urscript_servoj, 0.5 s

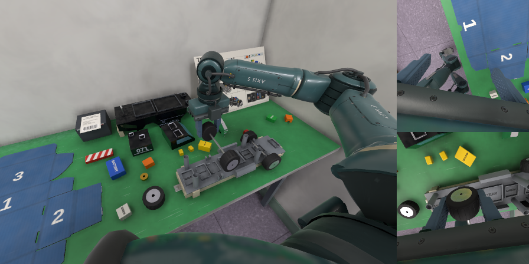R joints 83 51 -79 106 -93 97 55, 448 -230 158, 0 -1 -100, 0 -100 1, 51. L joints 90 93 -79 130 -83 99 -82, 299 377 197, -1 1 -100, 87 -49 -1, 110. Torso joints 381. Base. Head -25 43. Camera 105 -35 515, 67 -31 -68, -42 -91 0
servoj([1.4419, 0.8960, -1.3772, 1.8559, -1.6266, 1.6896, 0.9524]) # right
rq_move(136) # right
servoj([1.5655, 1.6268, -1.3776, 2.2686, -1.4499, 1.7253, -1.4375]) # left
rq_move(0) # left
set_torso([0.381])
set_base([0.000, 0.000, 0.0000])
set_head([-0.4357, 0.7469])

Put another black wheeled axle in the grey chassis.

servoj([1.3438, 0.8743, -1.4517, 1.8405, -1.7261, 1.5619, 0.9606]) # right
rq_move(140) # right
servoj([1.5608, 1.6288, -1.3826, 2.2699, -1.4556, 1.7172, -1.4389]) # left
set_torso([0.384])
